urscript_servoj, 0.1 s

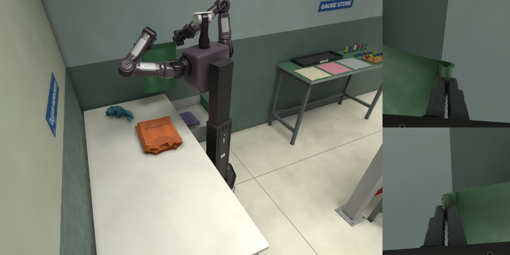R joints 166 10 -112 126 -77 5 120, 463 -65 1353, 85 -21 -47, -46 12 -88, 4. L joints 109 67 -67 130 -76 -16 49, 523 183 1354, 85 -22 -47, 46 -11 88, 4. Torso joints 825. Base. Camera -1081 1055 1921, 62 -51 -60, -65 -76 -3
servoj([2.8942, 0.1664, -1.9628, 2.1942, -1.3382, 0.0935, 2.0926]) # right
rq_move(246) # right
servoj([1.9006, 1.1608, -1.1776, 2.2662, -1.3225, -0.2799, 0.8578]) # left
rq_move(245) # left
set_torso([0.825])
set_base([0.000, 0.000, 0.0000])

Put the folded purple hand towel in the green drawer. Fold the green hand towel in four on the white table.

servoj([2.8936, 0.1629, -1.9628, 2.1949, -1.3405, 0.0930, 2.0970]) # right
rq_move(250) # right
servoj([1.8989, 1.1620, -1.1791, 2.2665, -1.3218, -0.2837, 0.8559]) # left
rq_move(250) # left
set_base([0.000, 0.000, 0.0003])
